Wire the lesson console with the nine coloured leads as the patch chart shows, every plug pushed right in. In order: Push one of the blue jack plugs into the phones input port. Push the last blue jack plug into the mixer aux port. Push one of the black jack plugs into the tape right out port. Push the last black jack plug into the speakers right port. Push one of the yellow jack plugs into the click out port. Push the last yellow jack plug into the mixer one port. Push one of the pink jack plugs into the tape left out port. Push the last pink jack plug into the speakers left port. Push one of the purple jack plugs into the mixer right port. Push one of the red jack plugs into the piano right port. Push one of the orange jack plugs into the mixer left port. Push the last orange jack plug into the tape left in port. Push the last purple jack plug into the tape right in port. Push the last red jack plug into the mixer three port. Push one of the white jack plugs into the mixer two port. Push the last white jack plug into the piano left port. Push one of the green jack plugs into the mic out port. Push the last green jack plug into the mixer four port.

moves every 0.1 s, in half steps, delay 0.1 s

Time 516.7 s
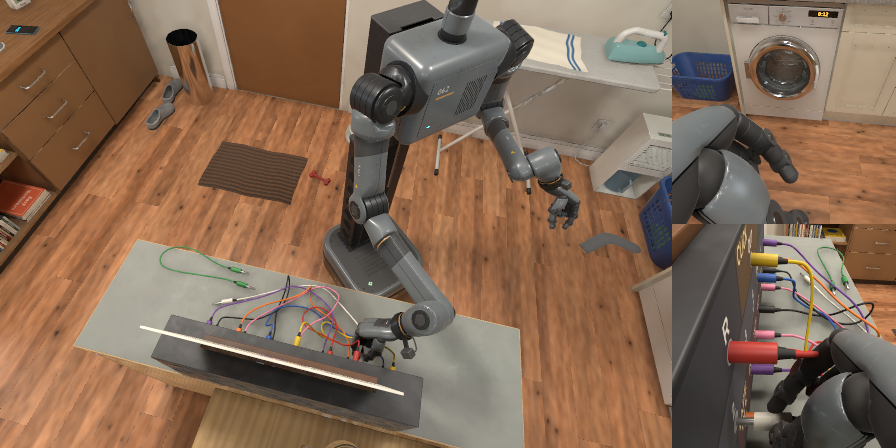C558 R526743299484586451415513551000t513538623i525558625m506545564r486543556e529709393 L677731397498583444403485481012t517473623i525434625m506456575r487460567e638709505

hold
R498502492499498494500
R498502492498498489500
R498502492499498487500
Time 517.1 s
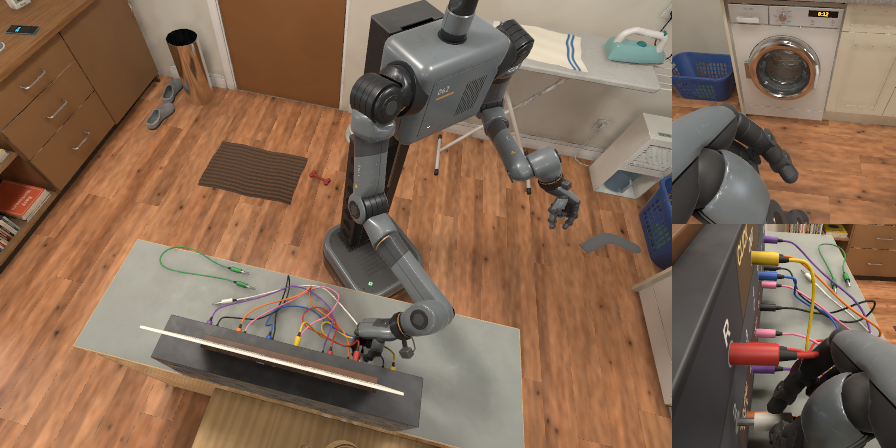C558 R526743298488586450416518551000t513538623i524558625m506545564r486543556e528709394 L678731397498583444403485481012t517473623i525434625m506456575r487460567e638709505

R497502491499498487500t506517494i499481492
R498504492499498490500t505512496i499486494m500500501r500500501
R498504492500498493500t504507498i499491497m500499502r500499502
Rt504505499i499493498m500499504r500499504
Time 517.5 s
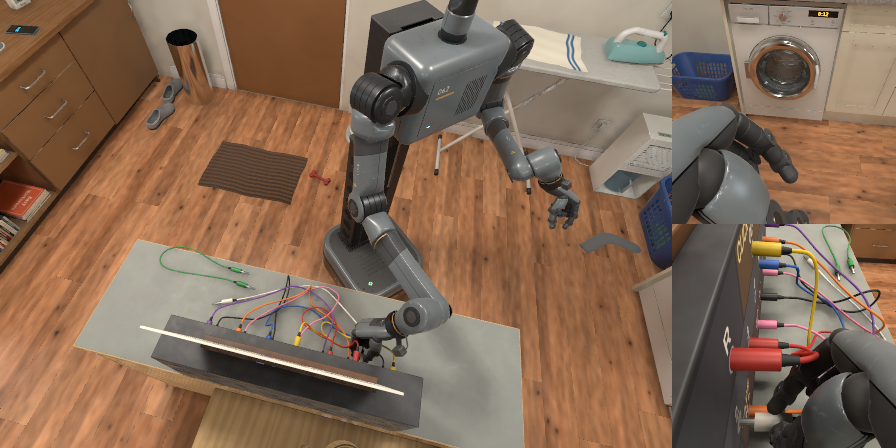C558 R526742298494586449417524550000t513538623i524558625m506545565r487542557e528709395 L678731397498583444403485481012t517473623i525434625m506456575r487460567e638709505

hold
Rm500500504r500499503
hold
Rr500500502
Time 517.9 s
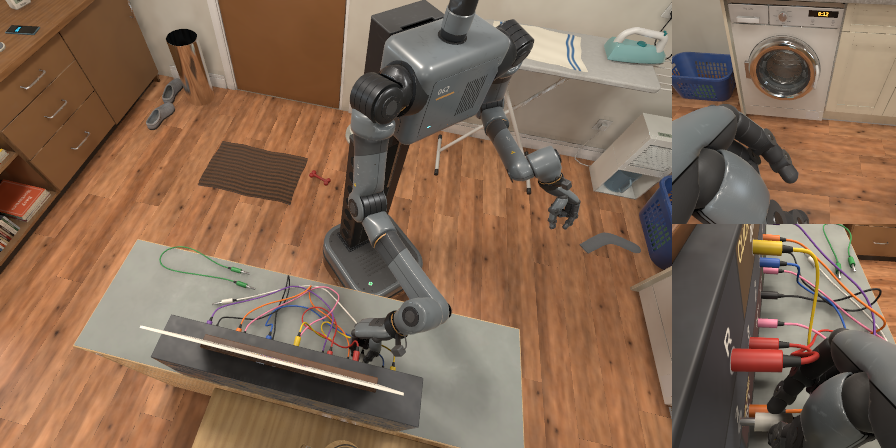C558 R526742298494586449417524550000t514537623i525559625m506544569r487541561e528709395 L678731397498583444403485481012t517473623i525434625m506456575r487460567e638709505

R500502496r500500501
R500502500
R500502500t503503499i499495498m500500502r500500501
Rt502498500i500500499m500500504r500499503
Rt502494500i500503499m500500505r500499504
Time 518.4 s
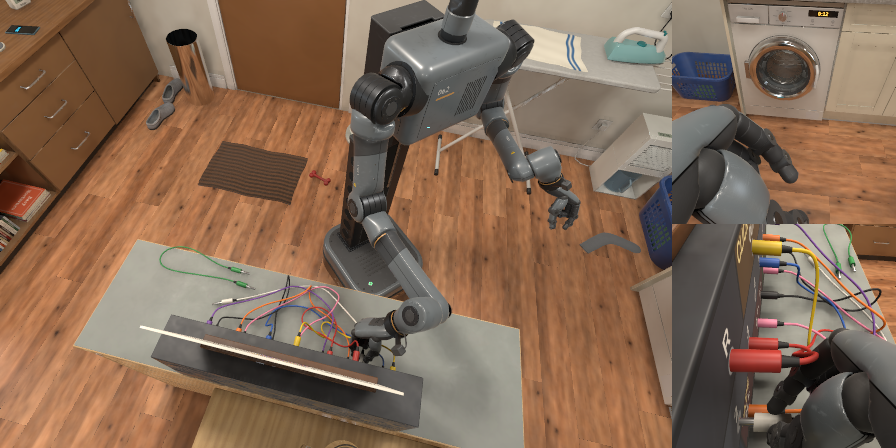C558 R526742298495586449417524550000t515536623i525558625m506544571r487541563e528710396 L678731396498583444403485481012t517473623i525434625m506456575r487460567e638709505

Ri501504500
Rt501495500
Rt500498500
R500502504498502499500i500501500
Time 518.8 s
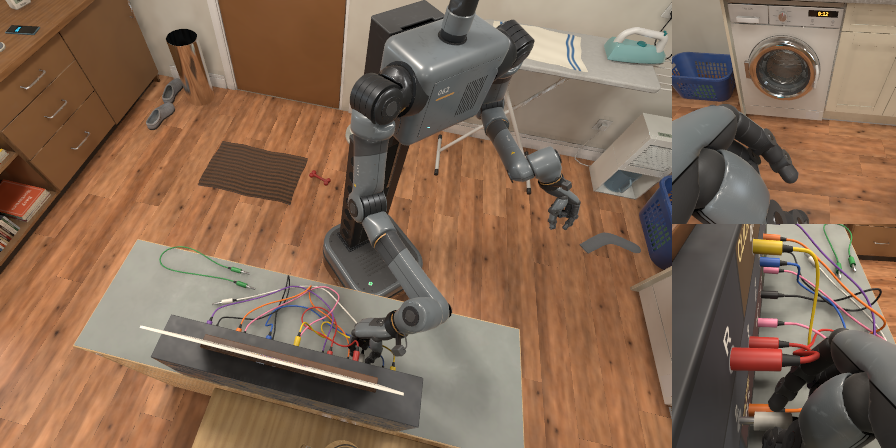C558 R526742298495586449417524550006t517530623i525562625m506544575r487540566e528710396 L678731396498583444403485481012t517473623i525434625m506456575r487460567e638709505

R501502510497504498500
R502502516497506498500
R503504518497508498500
R504506519495508497500i500499500
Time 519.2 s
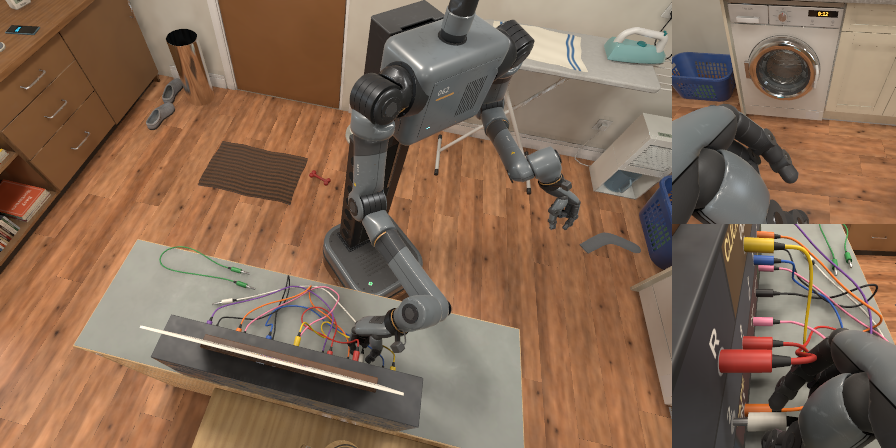C558 R526743300494585448418526552007t517530623i525563625m506544575r487540566e528710398 L677731396498583444403485481012t517473623i525434625m506456575r487460567e638709505

R504506517495506497500
R501506513497504498500
R502506508498504499500
hold
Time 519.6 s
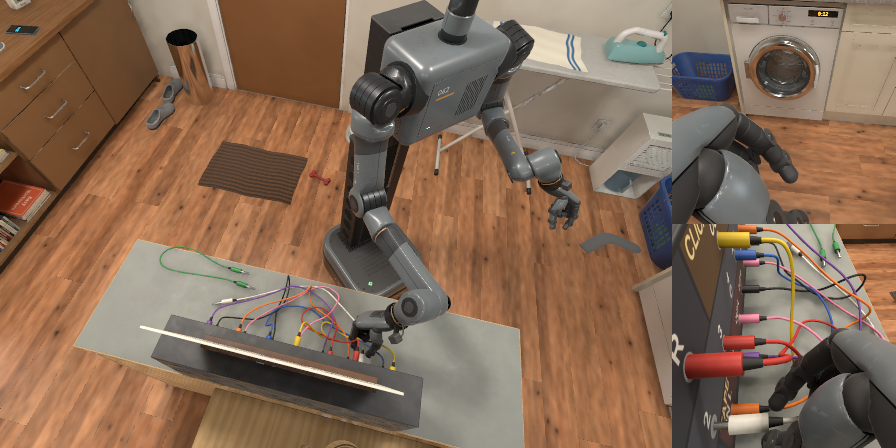C558 R527744304493583445422530555006t517530623i525562625m506544575r487540566e529712402 L678731396498583444403485481012t517473623i525434625m506456575r487460567e638709505

hold
hold
R500500500t500504500i499495500
hold
Rt500504500i499495500
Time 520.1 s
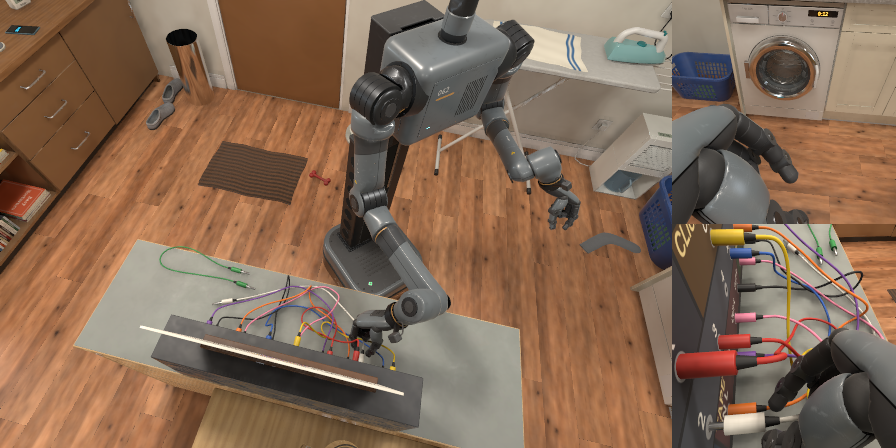C558 R527745304493583445422530555003t517532623i525560625m506544575r487540566e529712402 L677731396498583444403485481012t517473623i525434625m506456575r487460567e638709505

Rt500504500i499495500
Ri499495500
Rt500504500i499494500
Rt501501500i500497499
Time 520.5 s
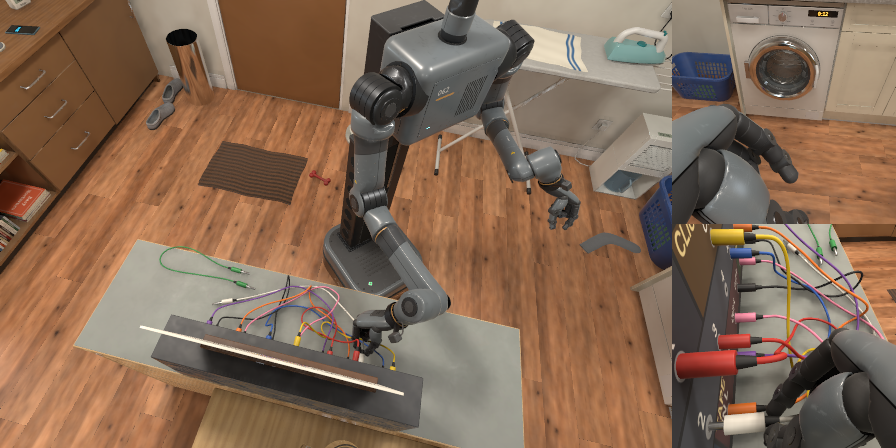C558 R527745304493583445422530555000t516535624i524555626m506544575r487540566e529712402 L677731396498583444403485481012t517473623i525434625m506456575r487460567e638709505

Rt501505498i499493497m500500498r500500499
Rt501509496i499490495m500500497r500500497
Rt501512496i499488495m500500497
Rm500500497r500500497
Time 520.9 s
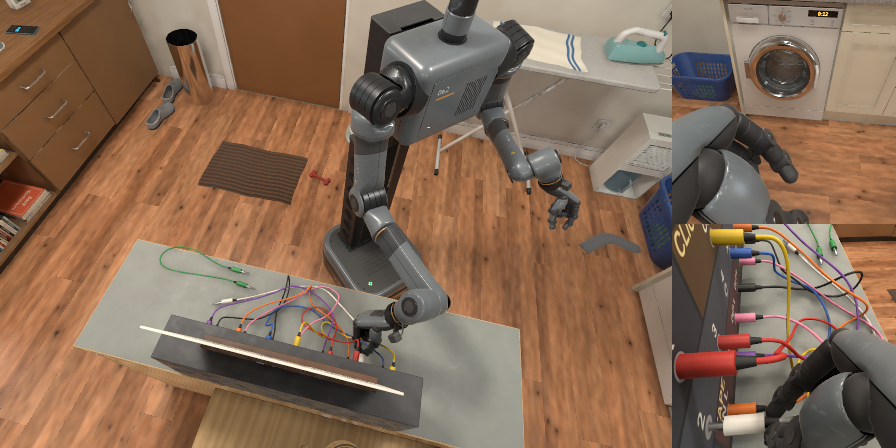C558 R527745304493583445422530555000t516536623i524553625m506544573r487540564e529712402 L677731396498583444403485481012t517473623i525434625m506456575r487460567e638709505

Rm500500497r500500497
Rm500500497r500500497
Rm500500497r500500497
hold
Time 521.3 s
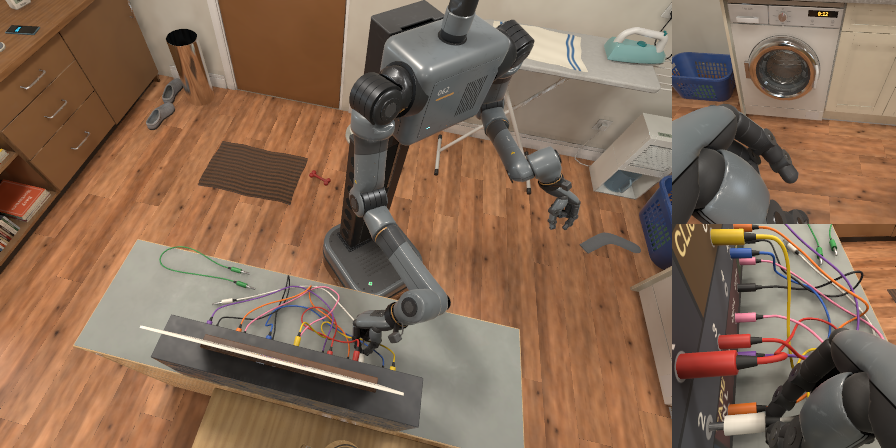C558 R527745304493583445422530555000t516537623i524553625m506544569r487540561e529712402 L677731396498583444403485481012t517473623i525434625m506456575r487460567e638709505

R501498498t503515495i499483493m500500497r500501498
R500498496t503519494i498480491m500500497r500501498
R500498493t503519493m500500497
R499498487i498480490m500501498r500501499
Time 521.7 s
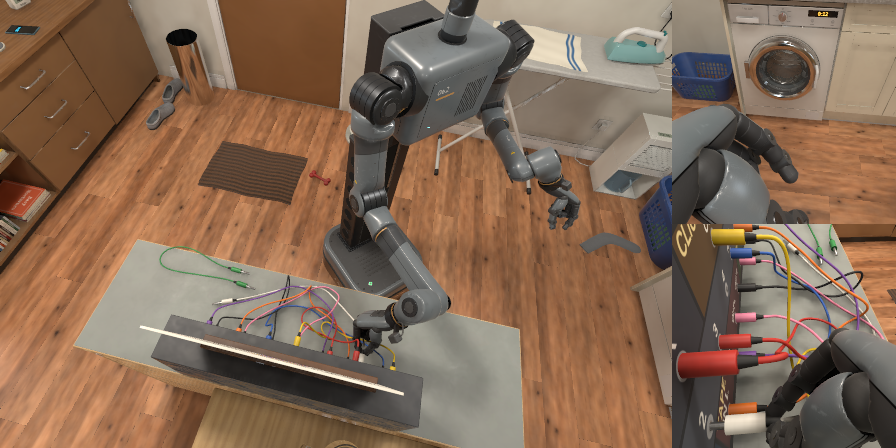C558 R527744303493583445422530555000t515538623i524553625m506544565r487541558e529711401 L677731396498583444403485481012t517473623i525434625m506456575r487460567e638709505

R500498481m500501498r500501499
R500500478r500501499
R499502476
R498500473
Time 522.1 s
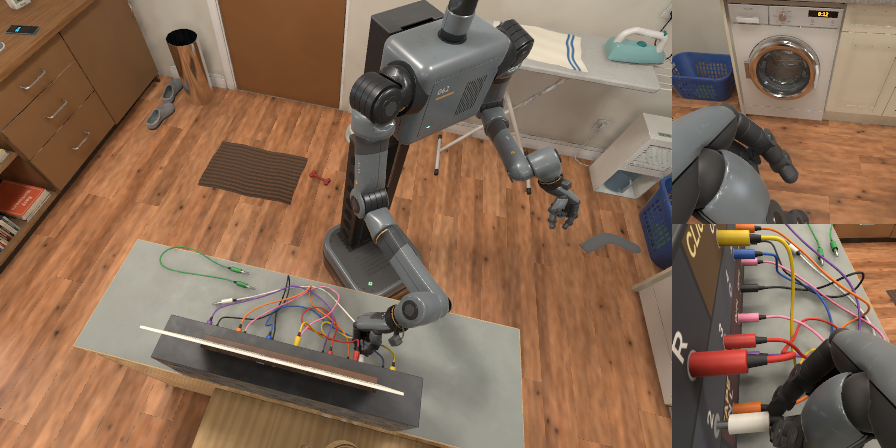C558 R527744302492584446422529556000t513539622i524554625m506545563r487542557e530711398 L677731397498583444403485481012t517473623i525434625m506456575r487460567e638709505

R498502473
R498500477
R500500481
hold
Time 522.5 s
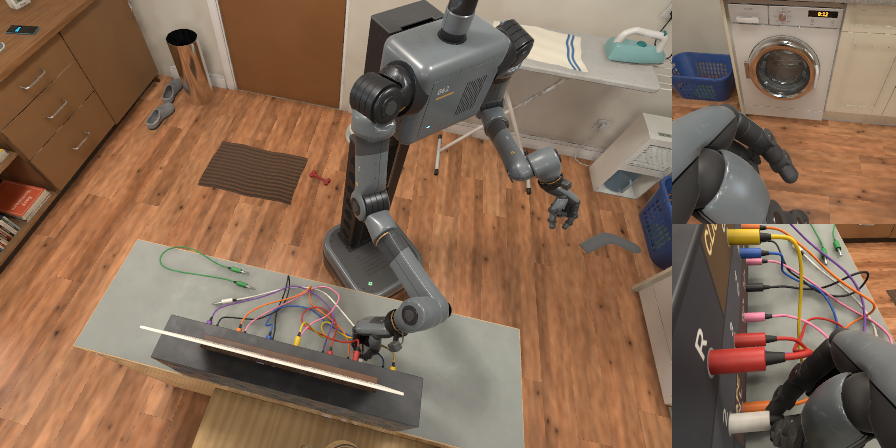C558 R527744300492584446423529556000t514540622i524554625m506545563r487542557e530710397 L677731397498583444403485481012t517473623i525434625m506456575r487460567e638709505

hold
hold
R502500489
R502500497i498478490r500501500
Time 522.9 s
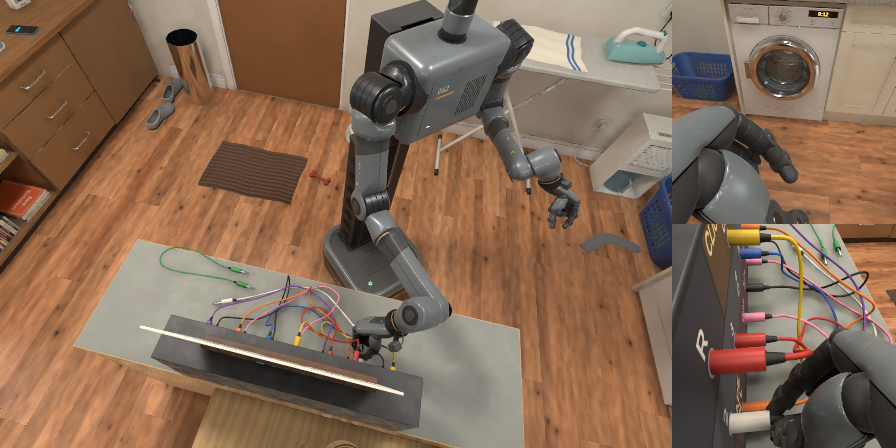C558 R527744300492584446423529556000t514540622i524555625m506545563r487542557e530710397 L677731397498583444403485481012t517473623i525434625m506456575r487460567e638709505

R502502497t504509497i499486494m500499503r500500502e491502503
Rt503497500i500500498m500498507r500498506
R504500498t503488501i501510499m500500507r500499507
Rt502487501i501511499m500499508r500499506
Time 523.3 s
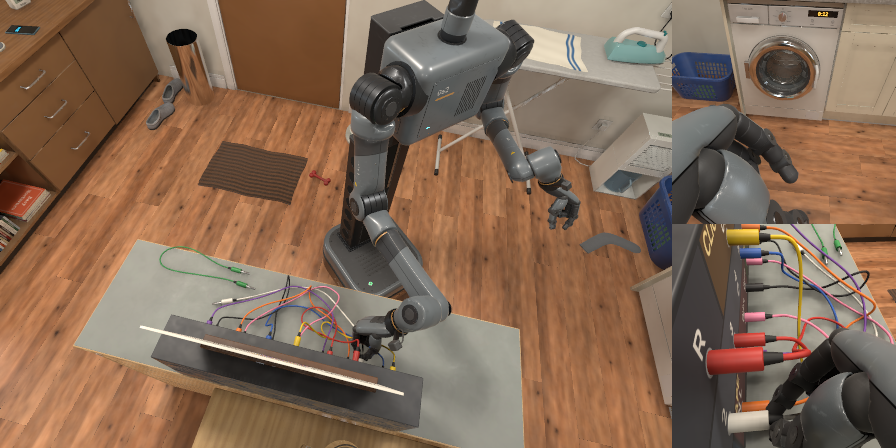C558 R527744300493583445422530556000t515539622i524555625m506544566r487542559e529710397 L677731396498583444403485481012t517473623i525434625m506456575r487460567e638709505

Rt501488501i501510500m500500506r500499505
Rt500496501i500504501r500499503
hold
Ri500499500
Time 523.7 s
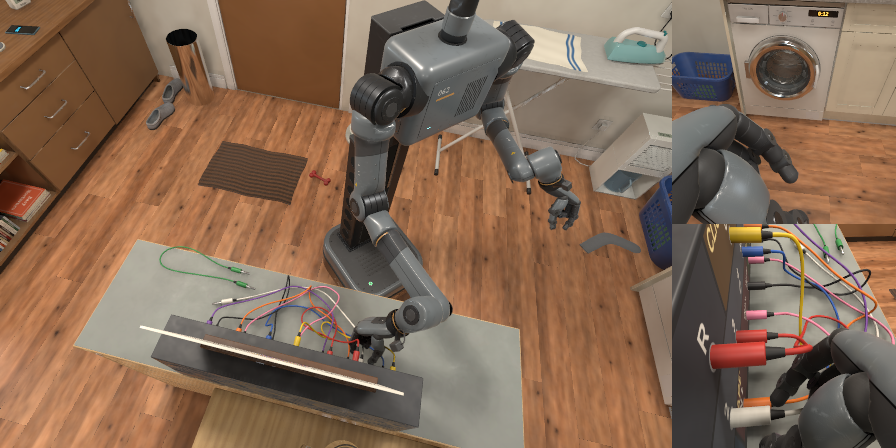C558 R528744299493583445422530555013t517526624i525567625m506544575r487540567e529710397 L678731396498583444403485481012t517473623i525434625m506456575r487460567e638709505

Rt500501500
Ri500499500
hold
R501498503
R501492510
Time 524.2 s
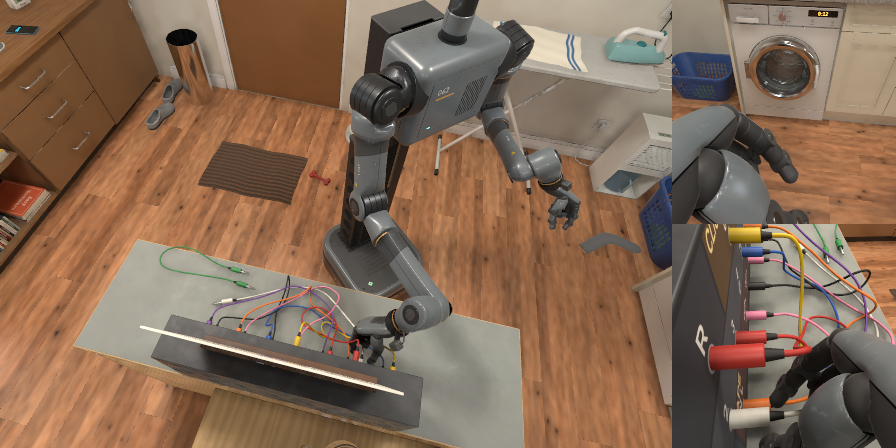C558 R527744300493583445422530555011t517527624i525566625m506544575r487540567e529710398 L678731396498583444403485481012t517473623i525434625m506456575r487460567e638709505

R503482518
R504468531
R506460539
R506466535
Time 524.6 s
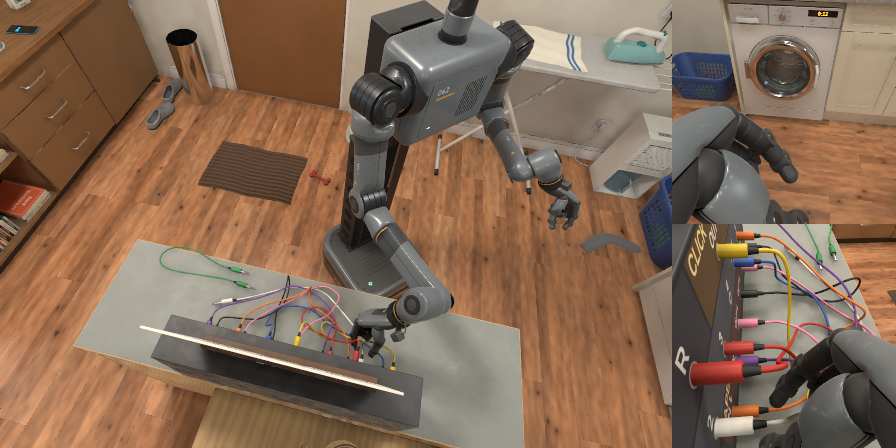C558 R528738306493583445422530555011t517527624i525566625m506544575r487540567e529712402 L677731396498583444403485481012t517473623i525434625m506456575r487460567e638709505

R504476524
R501488510
R501496503
hold
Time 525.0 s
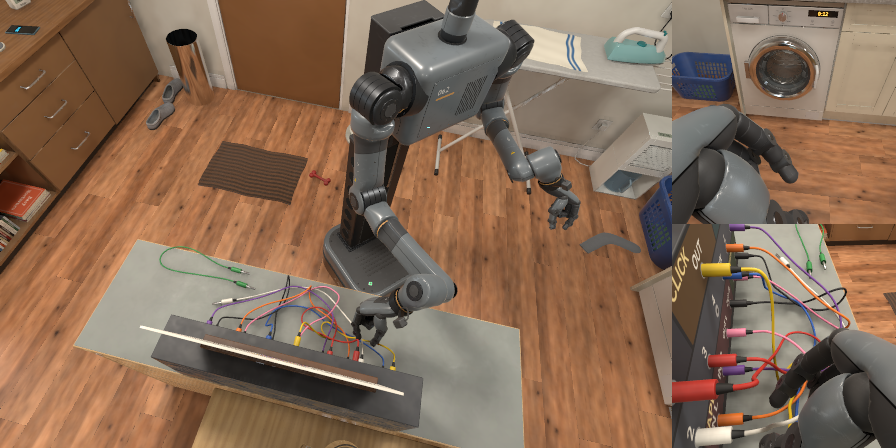C558 R529735309493583445422530555011t517527624i525566625m506544575r487540567e529712404 L677731396498583444403485481012t517473623i525434625m506456575r487460567e638709505

hold
R500502500
L500494500
Re495486504 L500484500e502484501
Re496474507 L500474500e502472501
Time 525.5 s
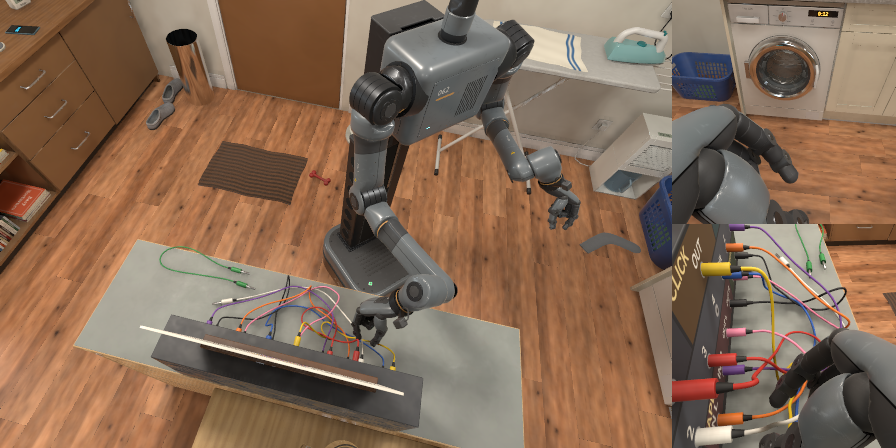C558 R529735309493583445422530555011t517527624i525566625m506544575r487540567e529711404 L678730396498583444403485481012t517473623i525434625m506456575r487460567e639708505

Re497468508 L500470500e499464502
Re499470509 L499470502e500466500
Re497470508 L500470500e500468500
R500500500e498476506 L500476500e500476500
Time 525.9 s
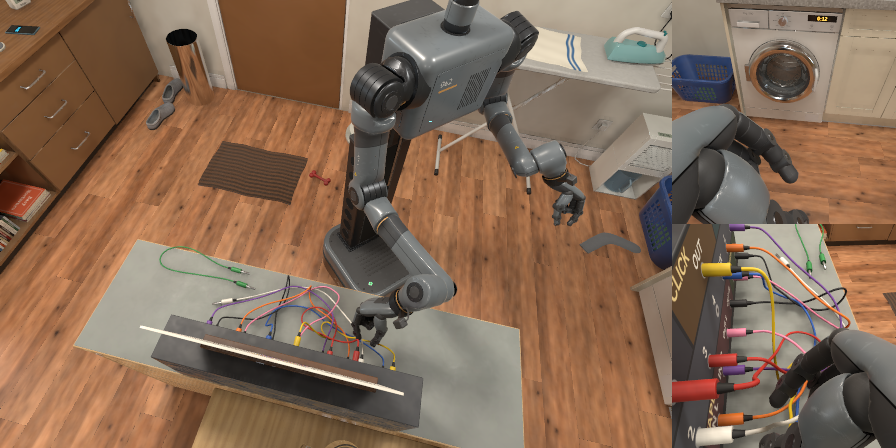C558 R529735309493583445422530555011t517527624i525566625m506544575r487540567e528704405 L677724396498583444403485481012t517473623i525434625m506456575r487460567e639700505

R500498500e500486504 L500486500e500486500
hold
L500498500
hold
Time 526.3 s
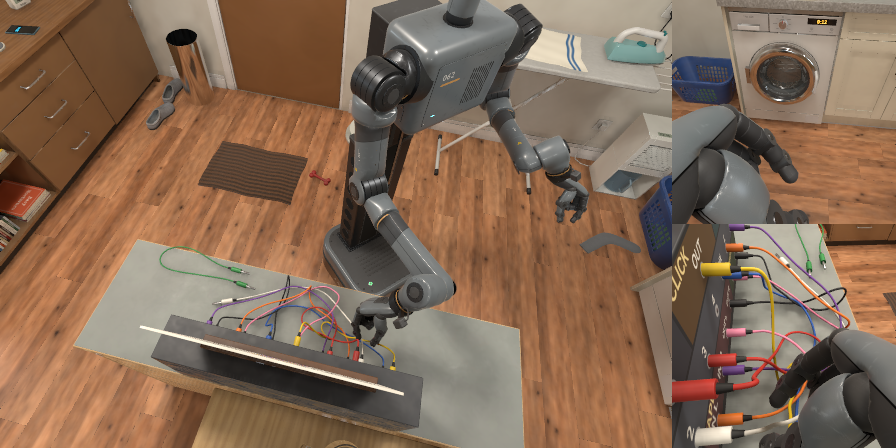C558 R529735309493583445422530555011t517527624i525566625m506544575r487540567e528703406 L677721396498583444403485481012t517473623i525434625m506456575r487460567e639698505

hold
hold
R495490511499502502500
R490480527499504502500
R479468548500508500500
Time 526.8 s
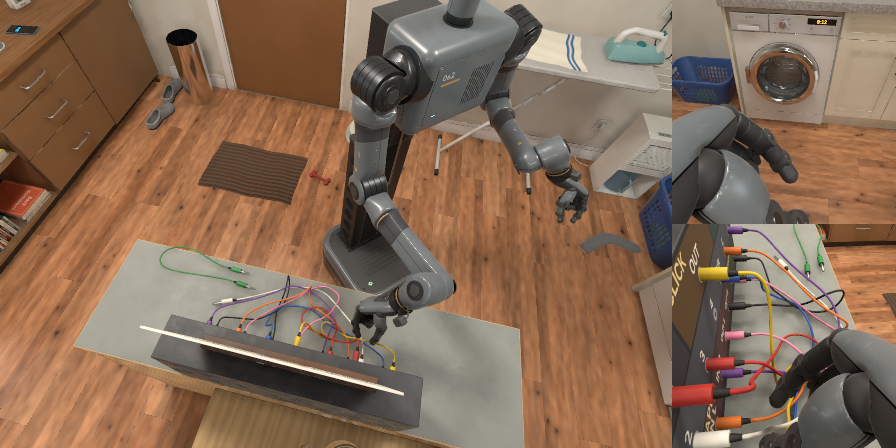C558 R528733311492583445423530556011t517527624i525566625m506544575r487540567e528703408 L678721396498583444403485481012t517473623i525434625m506456575r487460567e639699505

R462460566502514501500
R443466570502518504500e481506545
R426478567504522505500e474504540
R412494555504526505500e476502534
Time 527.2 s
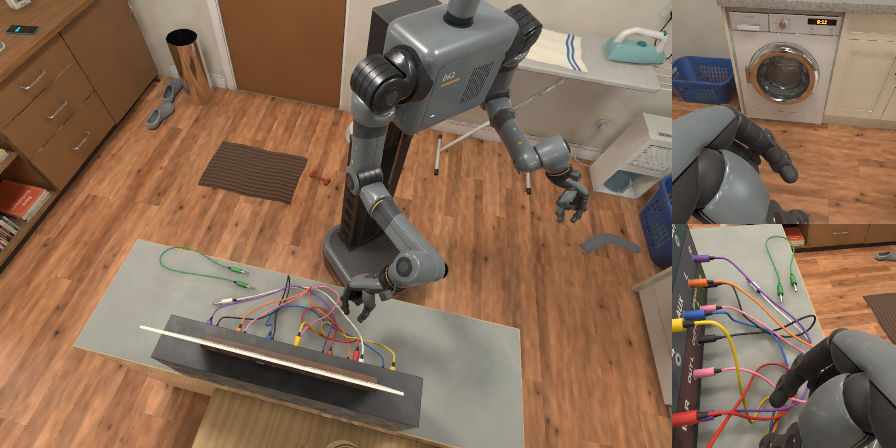C558 R516726326484583447430528565011t517527624i525566625m506544575r487540567e524705418 L678721396498583444403485481012t517473623i525434625m506456575r487460567e639699505

R407508545504528505500e478500526
R401518539504528505500
R400520538504528505500
R399522535503528507500
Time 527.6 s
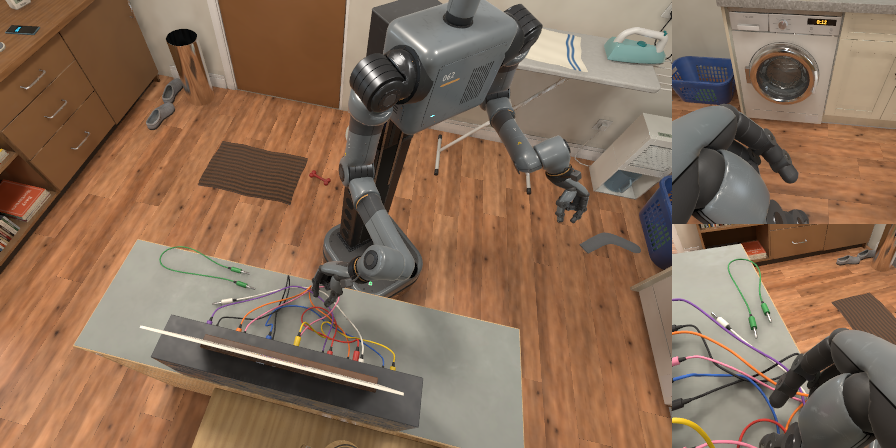C558 R494730334471584454444524579011t517527624i525566625m506544575r487540567e520704422 L677721396498583444403485481012t517473623i525434625m506456575r487460567e639699505

R400526530505528508500
R399530523506528506500
R400534519504526505500e468496487
R400536519504526505500e465494484
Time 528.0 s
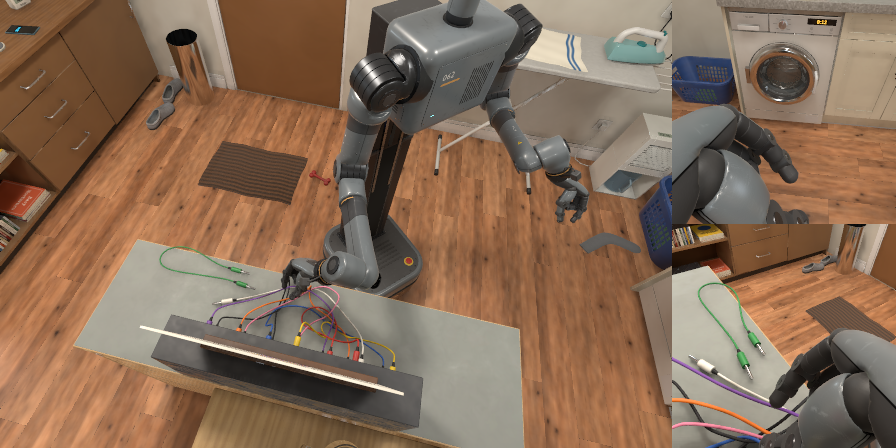C558 R472736340460584464460519590011t517527624i525566625m506544575r487540567e514704421 L678721396498583444403485481012t517473623i525434625m506456575r487460567e639699505

R400536519504526505500e466492478
R401540513501526506500
R406544506501524506500e482490455
R412550500502522504500e498492440
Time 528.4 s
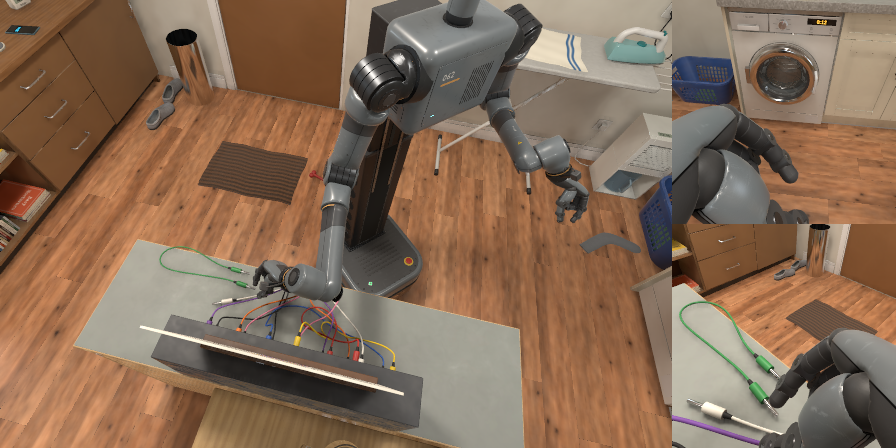C558 R453744343451583473476517596011t517527624i525566625m506544575r487540567e509702417 L677721396498583444403485481012t517473623i525434625m506456575r487460567e639698505

R423554493502518504500e508490429
R441556495502510504500e511488438
R457550501502504501500e508488455
R472536506e502494475
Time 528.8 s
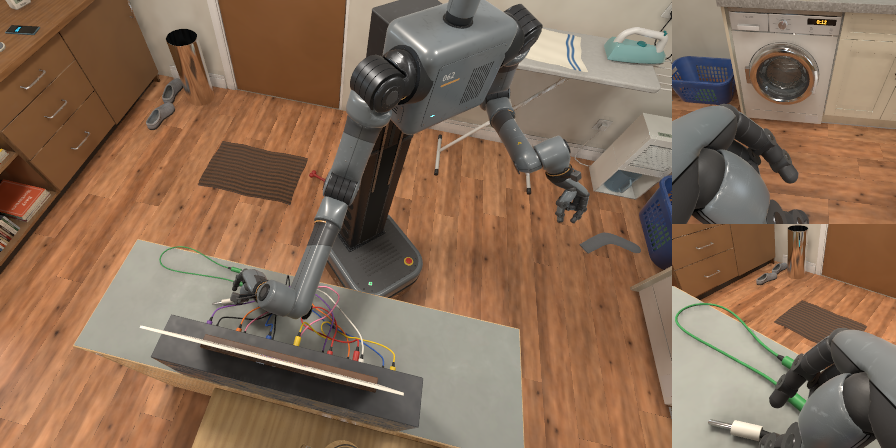C558 R436757342447583481487514598011t517527624i525566625m506544575r487540567e510699401 L677721396498583444403485481012t517473623i525434625m506456575r487460567e639698505

R485520505
R496508502499500502500
hold
R500500500
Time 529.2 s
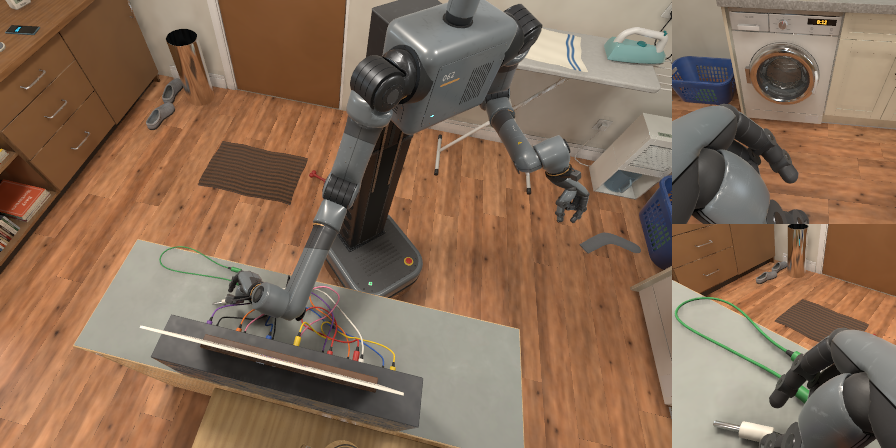C558 R434759343447583481488515598011t517527624i525566625m506544575r487540567e509699400 L677721396498583444403485481012t517473623i525434625m506456575r487460567e639699505

hold
R500502500
R500510500
R497518498501498498500t500501500i500499500
R493526496t500505499i499495499m500500499r500500499
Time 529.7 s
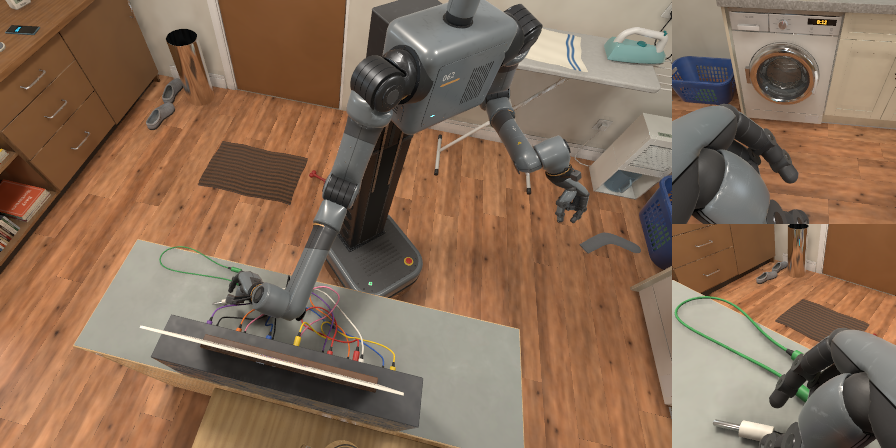C558 R434761343447583481487515598011t517527624i525565625m506544575r487540567e509699399 L677721396498583444403485481012t517473623i525434625m506456575r487460567e639699505

R487528494t500502500i500498500m500501500r500501500
R488526497m500501500r500500501
R491520496m500500501r500500501
R495514497i500501500
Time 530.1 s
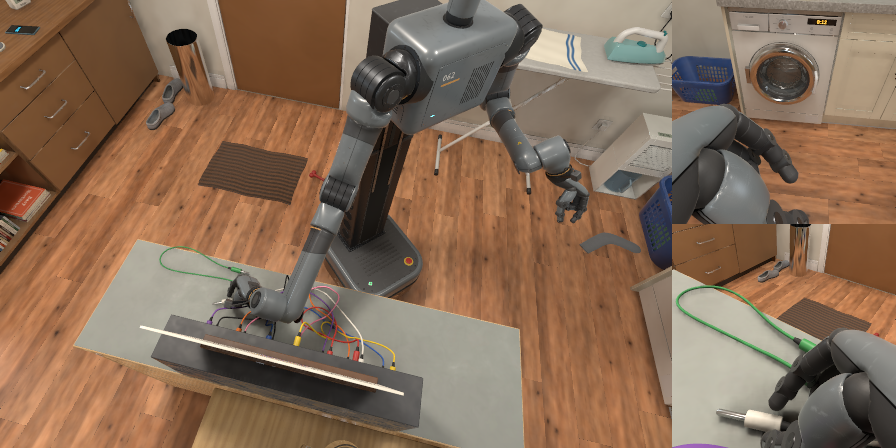C558 R431766342448583481487514598008t517529624i525563625m506544575r487540567e507697395 L677721396498583444403485481012t517473623i525434625m506456575r487460567e639699505

R497508498
R498506499
Rm500500499
hold
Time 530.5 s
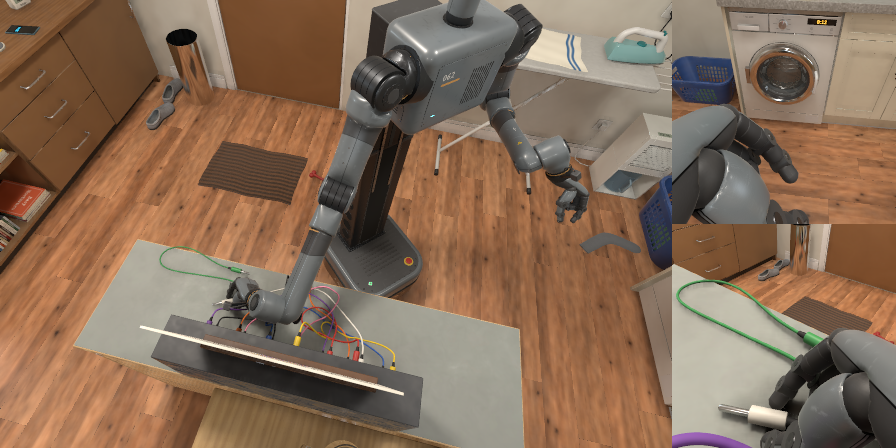C558 R431768341447583481487515598008t517529624i525564625m506544576r487540567e506696394 L678721396498583444403485481012t517473623i525434625m506456575r487460567e639699505

Rt500503500i500497500
Rt500505500i500495500
Ri500495500
Rt500506500i500494500
